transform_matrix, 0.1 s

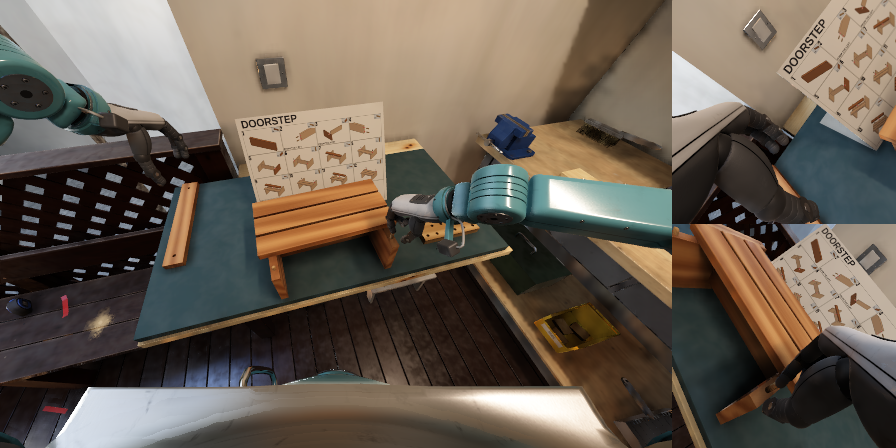R 414 -144 167, 2 1 -100, 77 64 2, 8, tips 16 31 125, 15 64 125, 6 44 74. L 494 338 297, 0 0 -100, -100 5 0, 72, tips 15 -3 124, 21 -90 125, 4 -90 125. Base. Head 0 52. Camera 113 1 580, 62 0 -78, 0 -100 0
right matrix: -0.640 0.768 0.023 0.414 0.768 0.640 0.009 -0.144 -0.007 0.023 -1.000 0.167; gripper: 0.008; thumb: 0.016 0.031 0.125; index: 0.015 0.064 0.125; middle: 0.006 0.044 0.074
left matrix: -0.052 -0.999 0.002 0.494 -0.999 0.052 -0.002 0.338 0.002 -0.002 -1.000 0.297; gripper: 0.072; thumb: 0.015 -0.003 0.124; index: 0.021 -0.090 0.125; middle: 0.004 -0.090 0.125
base: 0.000 0.000 0.000
head: -0.002 0.899

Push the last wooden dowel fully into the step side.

right matrix: -0.639 0.770 0.005 0.411 0.770 0.639 -0.001 -0.147 -0.004 0.003 -1.000 0.147; gripper: 0.007; thumb: 0.015 0.031 0.125; index: 0.015 0.061 0.126
left matrix: -0.052 -0.999 0.002 0.494 -0.999 0.052 -0.001 0.337 0.001 -0.002 -1.000 0.297; gripper: 0.071
head: 0.000 0.897
